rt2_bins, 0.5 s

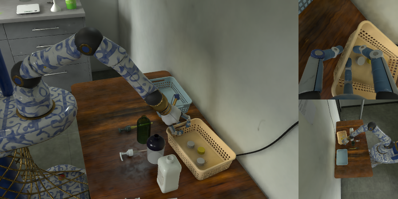R 671 -209 58, 60 -1 -80, 14 -98 11, 29, tips 0 -23 146, 19 11 147, -20 12 147. Camera 216 -1000 864, 28 76 -59, 95 -32 3

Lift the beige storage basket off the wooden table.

0 130 128 122 128 128 128 242 128 132 128 126 127 128 131 126 128
